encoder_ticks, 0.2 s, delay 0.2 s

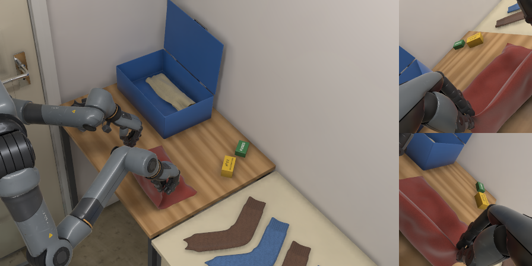R joints -2 24 -23 116 11 -71 20, 505 -190 899, -5 -2 -100, 98 20 -5, 0, tips 17 38 124, 24 51 125, 6 49 126, -13 48 121. L joints 11 15 -43 107 -1 -76 38, 506 32 898, -6 0 -100, -98 21 6, 0, tips 16 -38 124, 24 -51 125, 6 -49 125, -13 -47 121. Torso joints 761. Base. Camera -69 -1134 2242, 42 57 -70, 84 -54 7
2031,2325,1787,3366,2172,1239,2271,0,17,38,124,24,51,125,6,49,126,-13,48,121,2170,2224,1564,3263,2039,1185,2476,0,16,-38,124,24,-51,125,6,-49,125,-13,-47,121,761,0,0,2048

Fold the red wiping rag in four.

2109,2314,1784,3268,2210,1217,2261,0,21,67,110,23,35,117,6,39,120,-13,48,121,2232,2199,1587,3164,2097,1186,2455,0,21,-69,109,22,-33,116,6,-39,120,-13,-47,121,761,0,0,2048
